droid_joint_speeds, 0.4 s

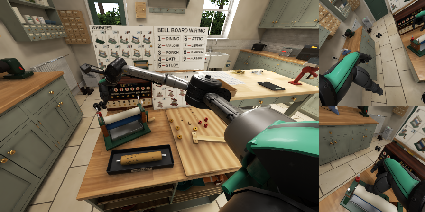R joints 86 26 -77 73 -110 59 -134, 635 -21 269, -4 31 -95, 99 14 1, 27, tips 15 18 124, 15 75 125, 7 44 74, -10 41 66, -22 39 60. L joints 7 120 25 105 113 -74 26, 420 338 505, 0 0 -100, -100 0 0, 96, tips 15 12 123, 21 -106 124, 4 -106 125, -13 -107 122, -28 -104 102. Torso joints 360. Base. Head -29 35. Camera 90 -43 574, 70 -40 -59, -49 -87 1

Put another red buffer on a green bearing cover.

[-0.03, 0.52, 0.01, 0.33, -0.15, 0.06, 0.34, 0.73, 0.000, 0.000, 0.000, 0.000, 0.000, 0.000, 0.000, 0.000, 0.000, 0.000, 0.000, 0.000, 0.000, 0.000, 0.000, 0.00, 0.00, 0.00, 0.00, 0.00, 0.00, 0.00, 0.00, 0.000, 0.000, 0.000, 0.000, 0.000, 0.000, 0.000, 0.000, 0.000, 0.000, 0.000, 0.000, 0.000, 0.000, 0.000, 0.000, 0.000, 0.000, 0.000, 0.00, 0.00]
